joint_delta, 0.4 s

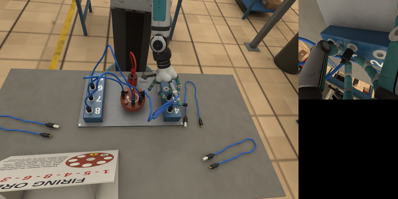R joints -18 41 115 -55 -12 -52, 605 227 894, 42 32 -85, -61 79 0, 34, tips 0 -25 147, 113 -36 129, 15 20 147, -15 20 147, -116 -38 126. Torso joints 755. Base. Camera 1055 63 1537, -54 9 -84, -2 99 12

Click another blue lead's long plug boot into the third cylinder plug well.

R500501489427513575500t500501500i500499500m500500500r500500499l501501501 B500500500
